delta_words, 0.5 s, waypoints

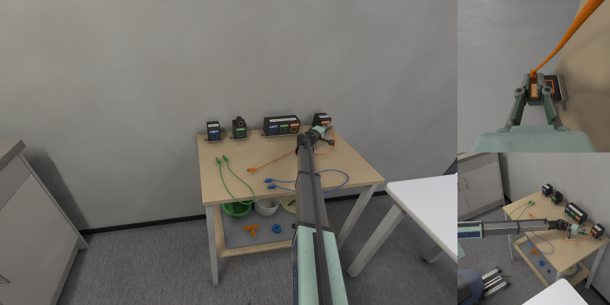R 561 630 1058, 78 0 63, 1 100 0, 11. Base. Camera 709, 0 61 79, 100 0 0

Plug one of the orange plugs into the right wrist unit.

R left 3 down 33 away 13 tipaway 0 close 11
